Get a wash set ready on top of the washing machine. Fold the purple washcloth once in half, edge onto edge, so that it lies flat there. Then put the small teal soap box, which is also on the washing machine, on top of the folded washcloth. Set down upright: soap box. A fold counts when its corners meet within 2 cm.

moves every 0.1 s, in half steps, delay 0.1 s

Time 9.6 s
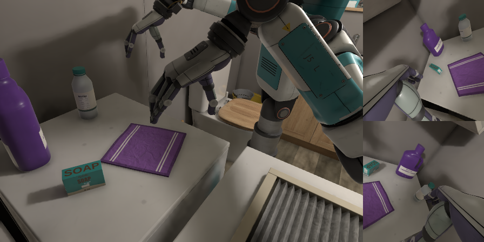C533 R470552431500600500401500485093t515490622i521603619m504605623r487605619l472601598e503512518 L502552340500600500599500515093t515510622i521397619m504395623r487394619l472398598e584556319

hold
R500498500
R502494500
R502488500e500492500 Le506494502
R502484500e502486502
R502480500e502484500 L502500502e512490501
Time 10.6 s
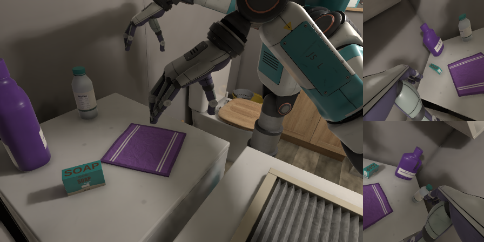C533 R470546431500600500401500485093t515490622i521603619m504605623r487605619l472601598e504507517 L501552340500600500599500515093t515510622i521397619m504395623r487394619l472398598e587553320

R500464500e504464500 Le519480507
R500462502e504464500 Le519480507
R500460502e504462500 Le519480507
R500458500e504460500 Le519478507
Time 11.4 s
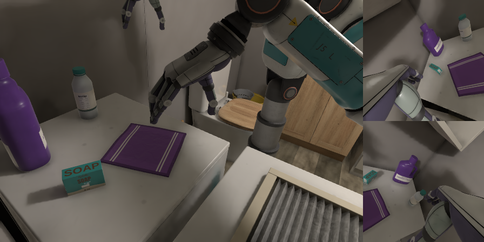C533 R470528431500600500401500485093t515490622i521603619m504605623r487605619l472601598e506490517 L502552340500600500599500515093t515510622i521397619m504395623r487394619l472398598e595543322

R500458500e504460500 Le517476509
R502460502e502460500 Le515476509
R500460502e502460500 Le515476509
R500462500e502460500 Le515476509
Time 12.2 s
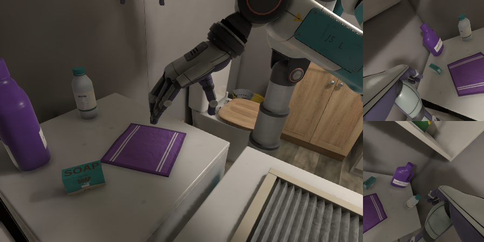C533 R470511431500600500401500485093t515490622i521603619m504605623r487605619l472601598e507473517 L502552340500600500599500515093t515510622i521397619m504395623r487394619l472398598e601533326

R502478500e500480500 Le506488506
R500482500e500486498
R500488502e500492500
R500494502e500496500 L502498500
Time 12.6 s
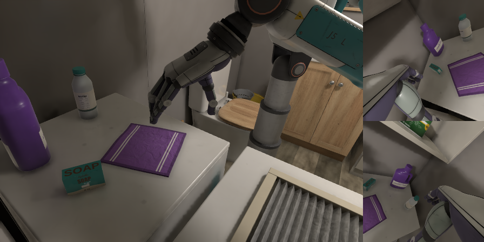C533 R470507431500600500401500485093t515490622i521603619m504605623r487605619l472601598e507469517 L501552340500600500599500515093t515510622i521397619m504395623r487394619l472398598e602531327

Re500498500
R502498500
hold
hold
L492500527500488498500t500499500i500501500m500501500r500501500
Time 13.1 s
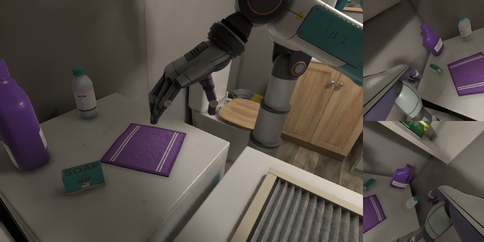C533 R470506431500600500401500485093t515490622i521603619m504605623r487605619l472601598e507468517 L502552340500600500599500515093t515510622i521397619m504395623r487394619l472398598e602530328

L482506557500474498500t500496500i500504501m500504500r500504500l500503502
L472516584502462496500t500493500i500506502m500507500r500507500l500505503
R500498502 L467526601502454496500t500490500i500508503m500510500r500510500l500507504
L468534611502450496500t500489500i500507502m500511500r500511500l501508504
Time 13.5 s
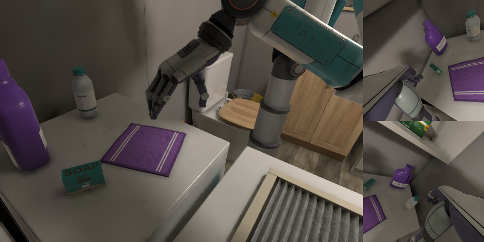C533 R469506431500600500401500485093t515490622i521603619m504605623r487605619l472601598e507468517 L499553348501600500596498528093t515507622i521399620m504397623r487397620l472400599e593536332

R502498500 L468544609502448496500t500489500i500507502m500511500r500511500l501509504
L465554603504448496500t500489500i500508501m500511500r500511500l501509503
L467562599504448496500t500490500i500510501m500511500r500511500l500509503
R502498500 L471568596504448496500t500493500i500511501m500506500r500510500l500509502
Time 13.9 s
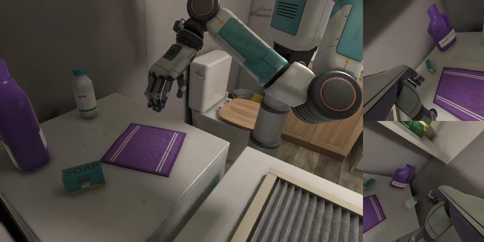C533 R469506431500600500401500485093t515490622i521603619m504605623r487605619l472601598e507468517 L490564375505600504575494566067t515493622i521410623m504412623r488412620l472412605e572549352

L474572592504448498500t500494500i500506500m500505500r500504500l500502501
L474582588504448498500t500495500i500504500m500504500r500503500l500502501
R498500502 L472588582504450500500t500501500
R500500500 L479590568502466500500t500501500i500503500l500502501
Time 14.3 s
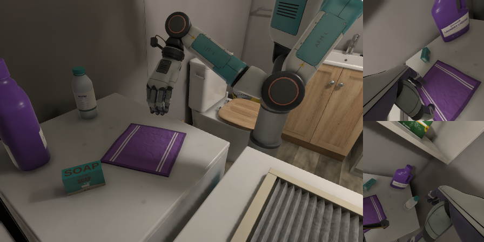C533 R470506431500600500401500485093t515490622i521603619m504605623r487605619l472601598e507468517 L485580395505599510542489590049t515484622i521420623m504421623r488421620l472418606e562557377

R502498500 L485588549502482500500t500501500i500499500e494506553
L492572527t500494499i500504500m500502500e498504526
L497550512t500499500i500501500m500501500
L500524504t500498500
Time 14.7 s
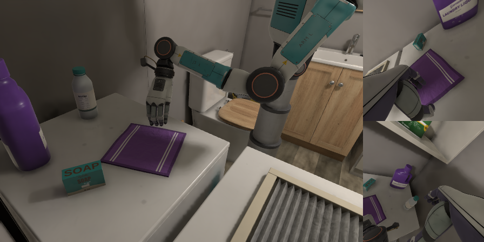C533 R470506431500600500401500485093t515490622i521603619m504605623r487605619l472601598e507468517 L481599407504599511525488596047t515484622i521421623m504423623r488422620l472420607e560559391

L502506500t500501500m500499500
hold
hold
hold
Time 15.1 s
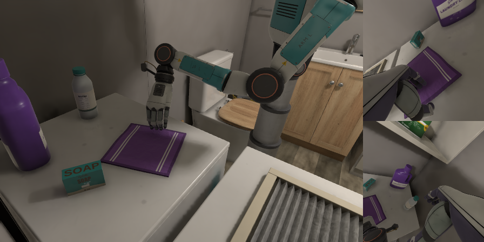C533 R470506431500600500401500485093t515490622i521603619m504605623r487605619l472601598e507468517 L480603408503599512525488596045t515483622i521422623m504423623r488422620l472420607e560559392

hold
L502498500
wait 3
L500500500
L500506500
L500508500
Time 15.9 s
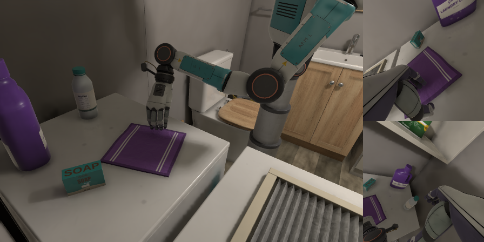C533 R470506431500600500401500485093t515490622i521603619m504605623r487605619l472601598e507468517 L480603408503599512525488596045t515483622i521422623m504423623r488422620l472420607e561559392

L500510500
L500510500
L500510500
L500510500
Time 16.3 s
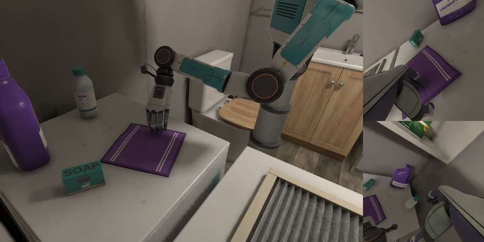C533 R470506431500600500401500485093t515490622i521603619m504605623r487605619l472601598e507468517 L480605407503599512525488596045t515483622i521422623m504423623r488422620l472420607e561559392

L500510500
L500510500
L498510500
L498510500
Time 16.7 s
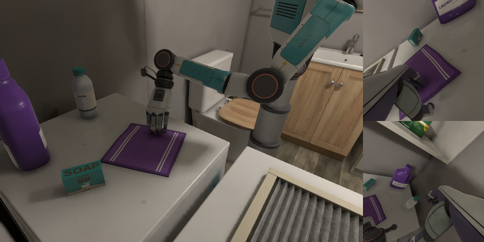C533 R470506431500600500401500485093t515490622i521603619m504605623r487605619l472601598e507468517 L480607407503599512525488596045t515483622i521422623m504423623r488422620l472420607e561560392

L500500500
L502498500
Lm500499500
hold
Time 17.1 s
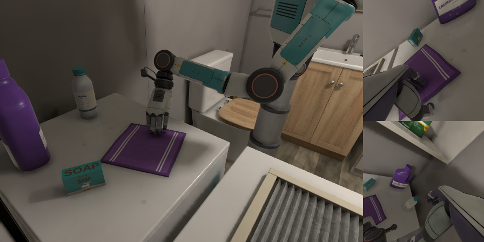C533 R470506431500600500401500485093t515490622i521603619m504605623r487605619l472601598e507468517 L480608407503599511525488596045t515483622i521423623m504423623r488422620l472420607e561560393

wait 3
L500502502
L502504502m500499501
L515504511500506500500
L530504524500514500500
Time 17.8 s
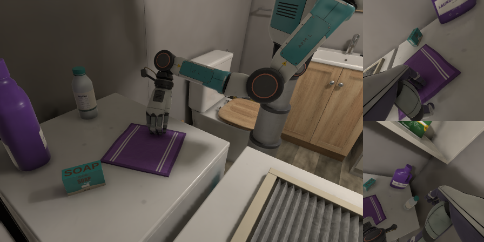C533 R470506431500600500401500485093t515490622i521603619m504605623r487605619l472601598e507468517 L480608408503599511525488596045t515483622i521422623m504423623r488422620l472420607e561560393

L540504533502520500500m500499500
L545504535502524500500
L547502537502524498500
L545502537502522498500
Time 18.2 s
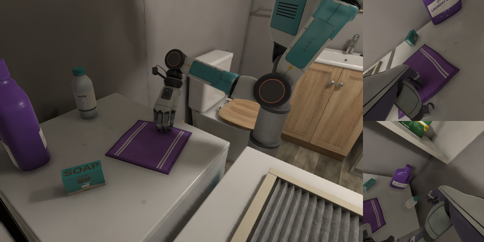C533 R470506431500600500401500485093t515490622i521603619m504605623r487605619l472601598e507468517 L487608413504599511539489592046t515483622i521421623m504421623r488422620l472420607e568563391

L545502537500522500500i500502499m500501500
L547502537496524502500
L547504537492524505500
L547506537487522509500i500501500m499501500
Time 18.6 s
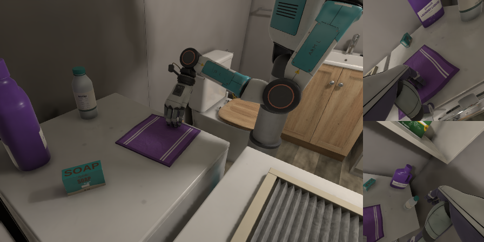C533 R470506431500600500401500485093t515490622i521603619m504605623r487605619l472601598e507468517 L497608421505600508554490584046t515483622i521422622m504422623r488422620l472420607e575566389

L543506535485520511500
L536508530487518511500i500499501
L523506518492512507500m500501500
L511502507496504502500
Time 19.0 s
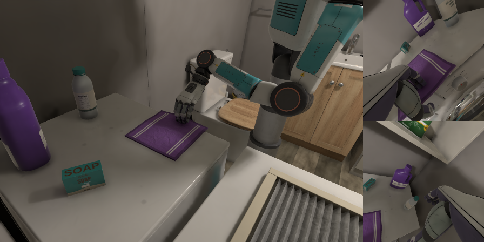C533 R470506431500600500401500485093t515490622i521603619m504605623r487605619l472601598e507468517 L505609427499600499565502576045t515483622i521423622m503422623r488422620l472420607e582568388

hold
L502502502i500501500m500502500
hold
Lm501503500
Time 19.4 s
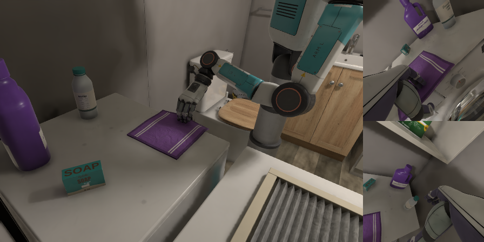C533 R470506431500600500401500485093t515490622i521603619m504605623r487605619l472601598e507468517 L507609428496600496567506574046t515483622i521422623m503421623r488422620l472420607e582568388

hold
L500498500500500500500
L500496502496498504500
L500494506491496509500m500502500
L501500508479490516500
L499508510469486522500m500499500
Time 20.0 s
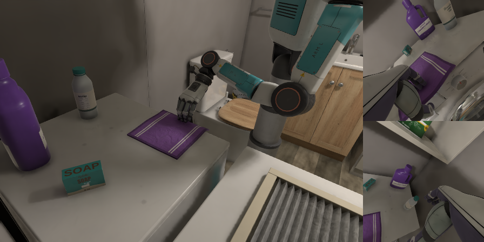C533 R470506431500600500401500485093t515490622i521603619m504605623r487605619l472601598e507468517 L507608428493599492566511574044t515483622i521423623m504424623r488422620l472420607e582568389

L499510512468486526500
L497510510466486526500
L499512508466488524500m500499500
L498514506466492524500
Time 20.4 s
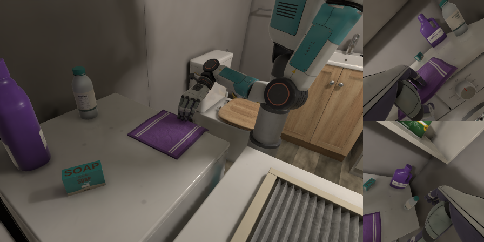C533 R470506431500600500401500485093t515490622i521603619m504605623r487605619l472601598e507468517 L506610430477592467553540575045t515483622i521423623m504423623r488422620l472420607e580568399

L498516502464498527500e493496547
L498516496464500525500e497496546
L493512488475500516500
L487502483487500509500
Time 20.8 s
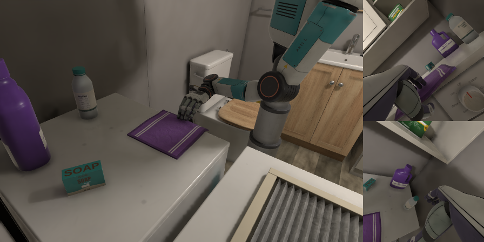C533 R470506431500600500401500485093t515490622i521603619m504605623r487605619l472601598e507468517 L504613429462573443540568561045t515483622i521423623m504422623r488422620l472420607e578567410

L489490483
L495478488498500500500
L498474494
L498474498
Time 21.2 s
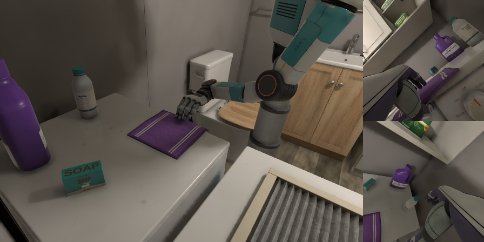C533 R470506431500600500401500485093t515490622i521603619m504605623r487605619l472601598e507468517 L502611426459567438537574557045t515483622i521423623m504422623r488422620l472420607e577567409

L500484498
hold
hold
hold
hold
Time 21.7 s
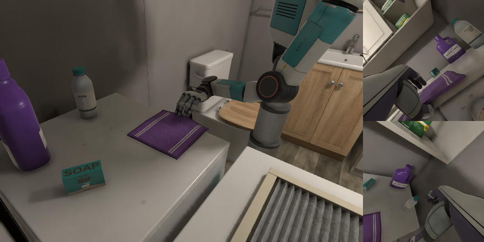C533 R470506431500600500401500485093t515490622i521603619m504605623r487605619l472601598e507468517 L502608425460567438537574556045t515483622i521423623m504422623r488422620l472420607e577567407

L500500502
hold
hold
L500500500
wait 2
Lt502485500i500507500m500510500r500510500l500508501
Lt503474498i501512499
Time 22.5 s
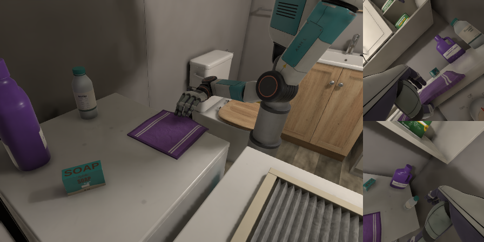C533 R470506431500600500401500485093t515490622i521603619m504605623r487605619l472601598e507468517 L502608426460567438537574556045t515483622i521423623m504422623r488422620l472420607e577567407

Lt504471494i501516498l500507501
Lt504472491i500516497l500504500
Lt503481492i499516496
Li499515495
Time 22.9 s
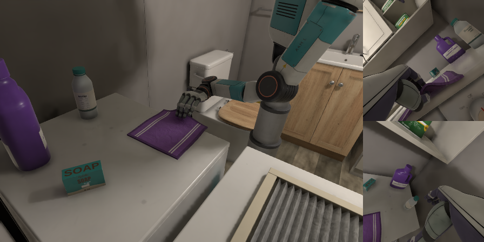C533 R470506431500600500401500485093t515490622i521603619m504605623r487605619l472601598e507468517 L502608426460567438537574556004t519454618i522438622m504432623r488432620l472429608e577567407

Lt502489495
hold
Li498515495
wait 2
L498494498519500489500e519508489
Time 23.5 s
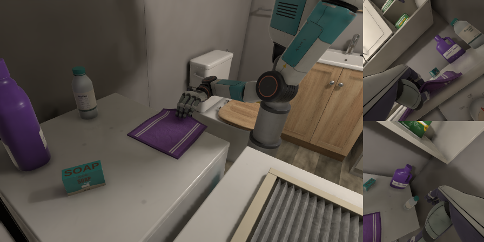C533 R470506431500600500401500485093t515490622i521603619m504605623r487605619l472601598e507468517 L502608426460567438537574556003t520453618i523438622m504432623r488432620l472430608e577567407

L496488494538500475500
L495486490544500471500
L493488488544500473500
L493488488544500473500
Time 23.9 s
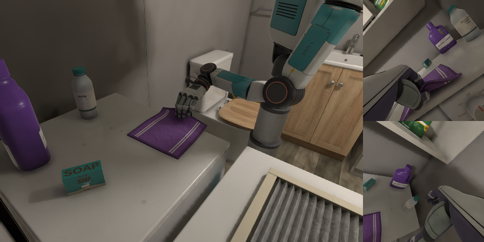C533 R470506431500600500401500485093t515490622i521603619m504605623r487605619l472601598e507468517 L501607425471585456547553571003t520454619i523438622m504432623r488432620l472430608e581569402

L493490486544500471500
L491490485544500471500i498515495e494496476
L491490485542500473500e488494477
L487490481542500473500
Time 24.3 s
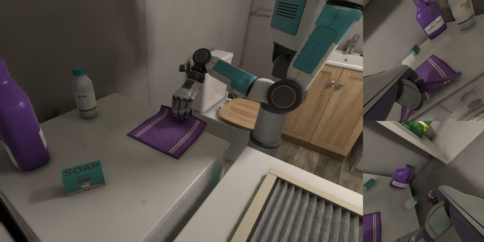C533 R470506431500600500401500485093t515490622i521603619m504605623r487605619l472601598e507468517 L500605423495600492554510583003t519454619i522438622m504432623r488432620l472430608e582569397

L486492477542500473500
L484490475542500473500i499515495
L482490471542500473500e466488476
L478490468540500473500e457480453
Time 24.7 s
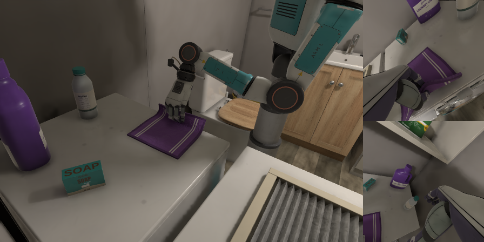C533 R470506431500600500401500485093t515490622i521603619m504605623r487605619l472601598e507468517 L497603419516596524552471580004t519454619i522439622m504432623r488432620l472430608e578567395

L475490460536500475500i498515495e452472441
L471488452533500480500e451466437
L466488446529500482500e454462439
L470492450519500489500e463470457
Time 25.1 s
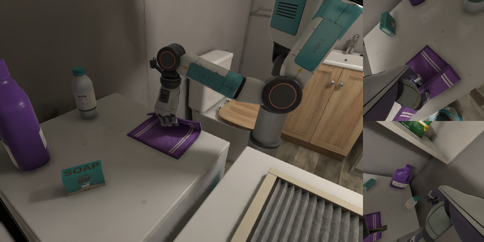C533 R470506431500600500401500485093t515490622i521603619m504605623r487605619l472601598e507468517 L492600411532582548545442568004t519455619i522439622m504432623r488432620l472430608e568562383

L477496462510500495500
L489498481504500498500
Li498515495
hold
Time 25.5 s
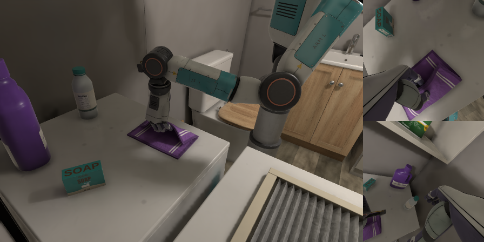C533 R470506431500600500401500485093t515490622i521603619m504605623r487605619l472601598e507468517 L488599404536576554542435564004t519455620i522440622m504432623r488432620l472430608e562557377

hold
L500500500
hold
L491502487498500502500
L477508466496498502500
L468514448494498504500
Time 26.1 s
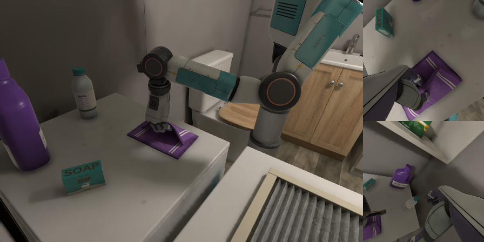C533 R470506431500600500401500485093t515490622i521603619m504605623r487605619l472601598e507468517 L487600404535577554542436564004t518455620i521440622m504432623r488432620l472430608e562556377

L464516440492498507500
L468516448488498507500
L479518461485498509500
L488512479487500509500
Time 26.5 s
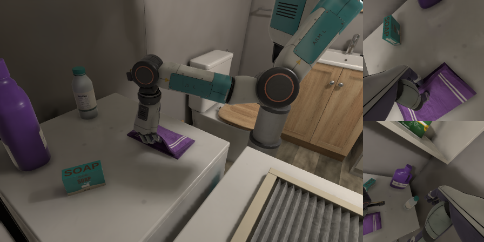C533 R470506431500600500401500485093t515490622i521603619m504605623r487605619l472601598e507468517 L479603391531581549543442569004t518455620i521440622m504432623r488432620l472430608e558553374

L498504494494500504500
hold
hold
hold
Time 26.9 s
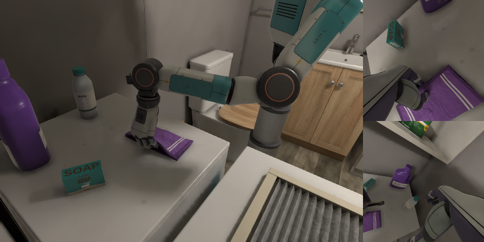C533 R470506431500600500401500485093t515490622i521603619m504605623r487605619l472601598e507468517 L477605388528585545546447572004t518455620i521440622m504432623r488432620l472430608e558553373

hold
Lt499507502i500501500
Lt497523502i500493501
Lt497525502
Lt497523501
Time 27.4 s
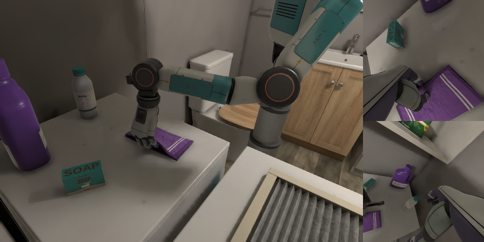C533 R470506431500600500401500485093t515490622i521603619m504605623r487605619l472601598e507468517 L477605388528585545546447572011t517462621i521439622m504432623r488432620l472430608e558553373

hold
hold
Lt500502500
hold
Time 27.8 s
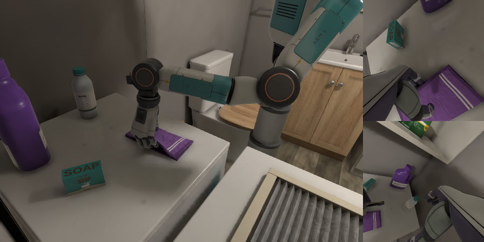C533 R470506431500600500401500485093t515490622i521603619m504605623r487605619l472601598e507468517 L477605388528585545546447572037t514485622i521433623m504432623r488432620l472430608e558553373

hold
L500494496t501497500i500491500m500491500r500491500l501494500
L498490494t500501500i500487500m500487500r500489500l501491499
L495482490t500505500i500486500m500486500r500488500l501488498
L493476488i500491500m500491500r500491500l500490498
L491464489500502500500
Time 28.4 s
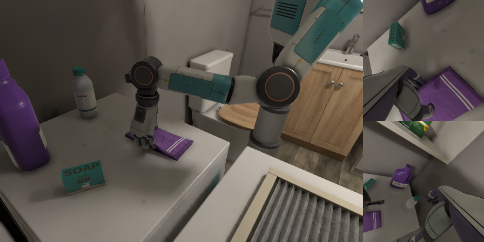C533 R470506431500600500401500485093t515490622i521603619m504605623r487605619l472601598e507468517 L477603387528585545545447572049t515485622i521421623m504420623r488422620l473421607e557552372

L491454489498506500500
L485454485492520499500
L481462481486536497500
L478468479482544497500
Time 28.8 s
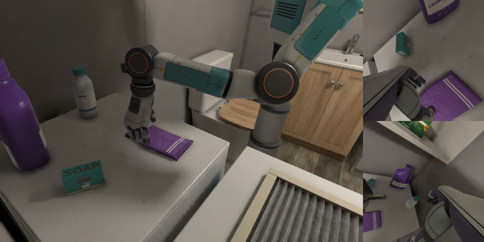C533 R470506431500600500401500485093t515490622i521603619m504605623r487605619l472601598e507468517 L474594384531586540551449570057t515489622i521416623m504416623r488416620l473415606e554549370

L478472479482548499500
L478476477482548501500
L476478476482548503500
L476482476482548505500
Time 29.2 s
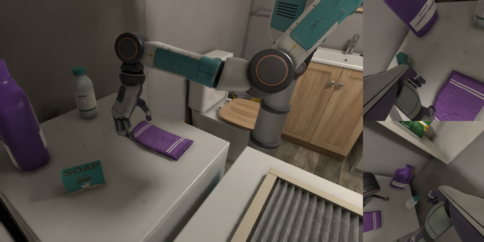C533 R470506431500600500401500485093t515490622i521603619m504605623r487605619l472601598e507468517 L470588378542590515573457554057t515489622i521416623m504416623r488416620l473415605e548542367

L478484475482548505500
L480484475482548507500
L480486475485548509500
L480490473487550511500
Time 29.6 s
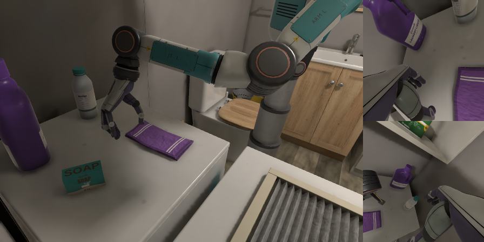C533 R470506431500600500401500485093t515490622i521603619m504605623r487605619l472601598e507468517 L464585372538591487590467528057t515489622i521416623m504416623r488416620l473415605e547538363

L480490473487550511500e516488465
L480492471487548513500e518488465
L480492471489548515500e522490466
L482496471491548515500e524492466
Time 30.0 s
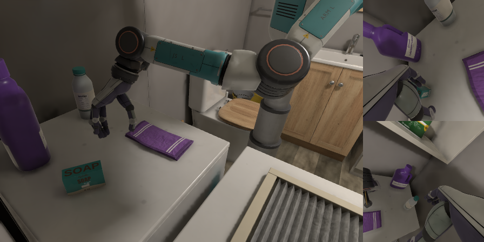C533 R470506431500600500401500485093t515490622i521603619m504605623r487605619l472601598e507468517 L459583365521591465597476495057t515489622i521416623m504416623r488416620l473415605e550536356

L482496471491548515500
L482498471493548515500
L482498469495550514500
L484502467495550514500
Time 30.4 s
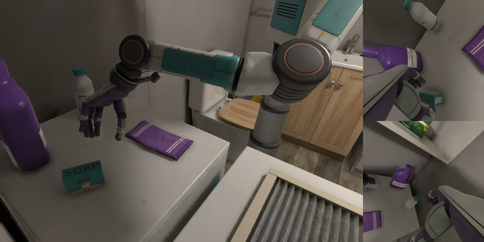C533 R470506431500600500401500485093t515490622i521603619m504605623r487605619l472601598e507468517 L453582358496590456591485461057t515489622i521416623m504416623r488416620l473415605e555534349

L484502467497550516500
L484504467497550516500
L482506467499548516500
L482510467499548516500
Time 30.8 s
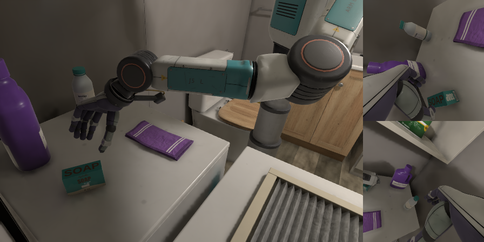C533 R470506431500600500401500485093t515490622i521603619m504605623r487605619l472601598e507468517 L448583351469586460571493429057t515489622i521416623m504416623r488416620l473415605e559531343

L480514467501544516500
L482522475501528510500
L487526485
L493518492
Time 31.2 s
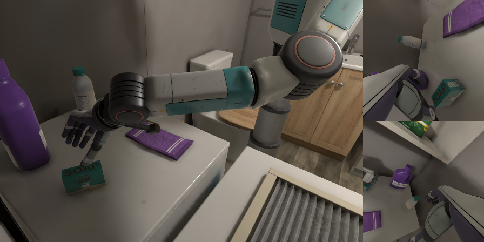C533 R470506431500600500401500485093t515490622i521603619m504605623r487605619l472601598e507468517 L443586345450582473547500412057t515489622i521416623m504416623r488416620l473415605e554530347

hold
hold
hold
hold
